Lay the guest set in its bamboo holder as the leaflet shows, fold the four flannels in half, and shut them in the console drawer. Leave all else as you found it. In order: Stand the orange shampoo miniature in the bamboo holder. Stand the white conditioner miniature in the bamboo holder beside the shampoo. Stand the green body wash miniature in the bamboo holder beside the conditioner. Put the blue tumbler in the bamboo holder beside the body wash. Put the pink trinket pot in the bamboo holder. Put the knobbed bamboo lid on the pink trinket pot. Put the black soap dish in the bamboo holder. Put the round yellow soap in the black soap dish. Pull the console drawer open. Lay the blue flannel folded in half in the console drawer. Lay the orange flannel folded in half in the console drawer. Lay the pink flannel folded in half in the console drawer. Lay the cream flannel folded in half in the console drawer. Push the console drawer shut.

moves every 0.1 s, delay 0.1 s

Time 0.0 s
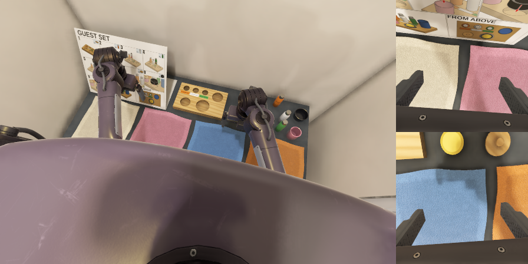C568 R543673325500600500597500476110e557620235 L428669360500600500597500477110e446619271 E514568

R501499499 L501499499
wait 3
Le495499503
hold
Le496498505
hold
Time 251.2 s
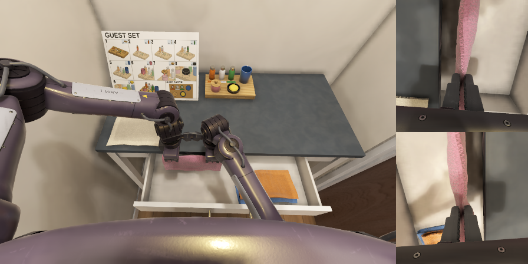C557 R514666325500600500501500600006e555623245 L479666325500600500499500400006e421557306 E500557

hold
R503501499 L503501499
R506502500 L506502500
R509503501 L509503501
R511505501 L511504501
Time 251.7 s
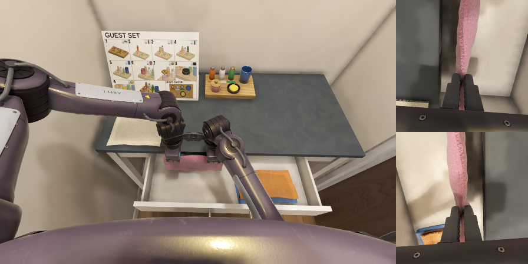C557 R516667326500600500501500600006e555623244 L481667326500600500499500400006e422557306 E500557

R512506500 L512506500
R512507498 L511507499
R509508495 L509509495
R505509492 L505510491
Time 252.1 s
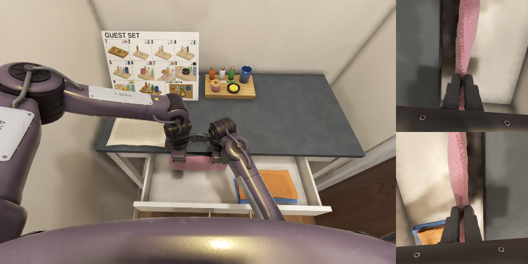C557 R521670325500600500501500600006e556623243 L486670326500600500499500400006e426560307 E500557

R502509489 L501509489
R500509488 L500508488
R500509487 L500509487e502504500
R500509487 L500509487
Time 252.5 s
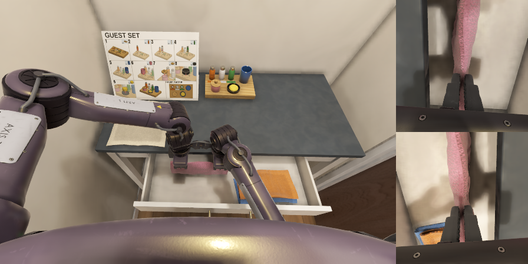C557 R522674321500600500501500600006e558624239 L487674321499600500499500400006e428563307 E500557

R500508488 L499508488
R500508488 L499508488
R499509487 L500509487
R499509487 L500509487
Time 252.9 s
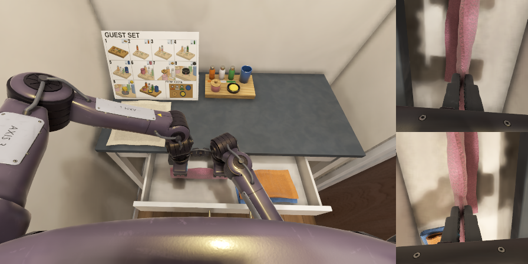C557 R522678316500600500501500600006e560624234 L487678316500600500499500400006e428565307 E500557

R500508488 L499508488
R500509488 L499509488
R500509488 L500509488
R500509488 L500509488
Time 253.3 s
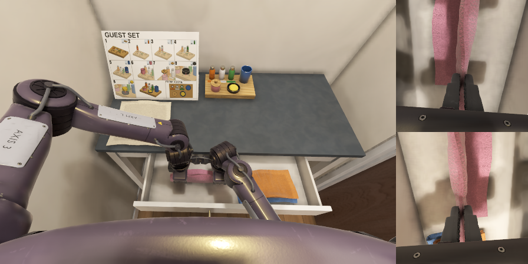C557 R521682311500600500501500600006e563623231 L486683311499600500499500400006e428568306 E500557

R500509488 L500509488
R500509488 L500509488
R500509488 L500509488
R500509488 L500509487
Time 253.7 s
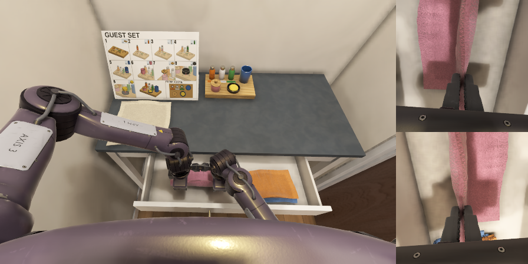C557 R521687306500600500501500600006e565623227 L486687306499600500499500400006e428571305 E500557

R500510488 L500509488
R499510488 L499509489e503505499
R500509489 L499509490
R500508491 L500508490
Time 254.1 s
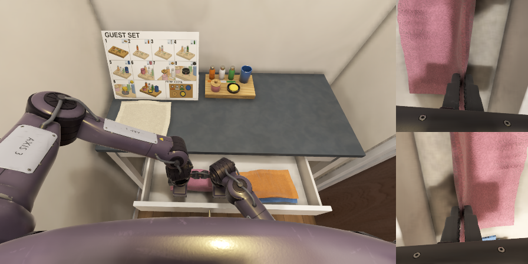C557 R521691301500600500501500600006e568622225 L486691301499600500498500400006e429574304 E500557

R500506492 L500506492
R500504494 L500504494
R500502496 L500502496
hold
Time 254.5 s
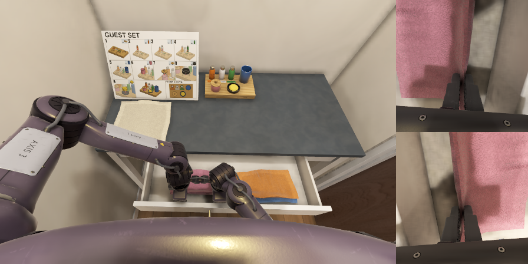C557 R521694298500600500501500600006e569622223 L486694299499600500499500400006e429577304 E500557

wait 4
R499500500
hold
R500499500
hold
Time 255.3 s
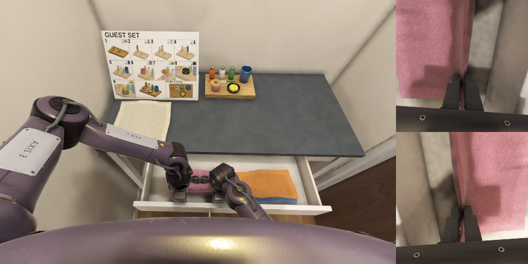C557 R521694298500600500501500600006e569622223 L486694298500600500499500400006e429577304 E500557

hold
R500500499500500500518 L500500500500500500518
hold
hold
hold
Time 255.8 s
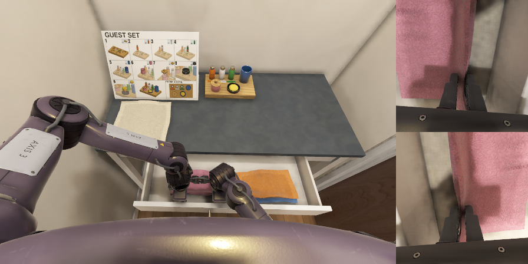C557 R521694298500600500501500600016e569622223 L486694299500600500499500400019e429577304 E500557

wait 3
L500499499
hold
hold
R500498495 L500498495
R500496491 L500496490
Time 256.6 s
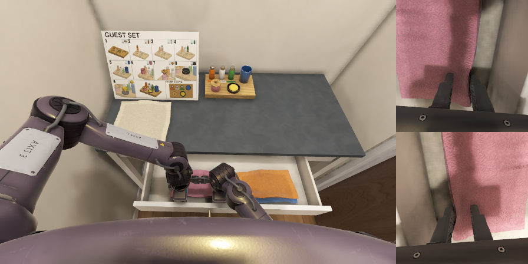C557 R521694298500600500501500600024e569622223 L486694298500600500499500400024e429577304 E500557

R500494489 L500494488
R500492489 L500492490
R500487493 L500487494
R500481498 L500481498
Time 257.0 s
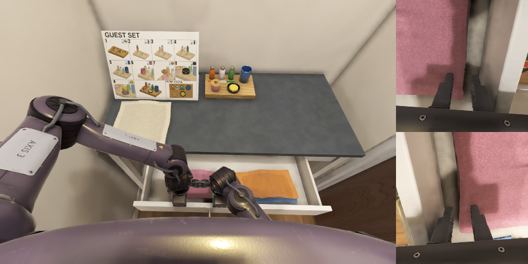C557 R521691294500600500501500600024e571621220 L486691294500600500499500400024e428576304 E500557

R500476502 L499476501e495485504
R500474503 L499474503e495482505
R500473504 L500473504e495483504
R500472504 L500473503e495484503
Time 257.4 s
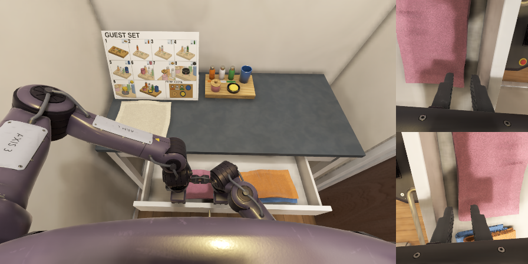C557 R521680295500600500501500600024e572620219 L486680295500600500499500400024e426570305 E500557

R500472504 L500473504
R500475503 L500474504
R500485501 L500484501
R500495500
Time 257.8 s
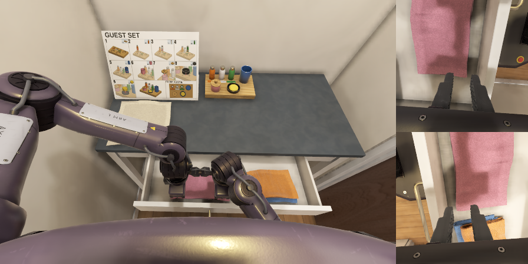C557 R521669297500600500501500600024e570621220 L486669297500600500498500400024e423563306 E500557

hold
L500500500
R500499500 L500499501
R500497506 L500497507
R499495514500501500504 L499495515500500500504
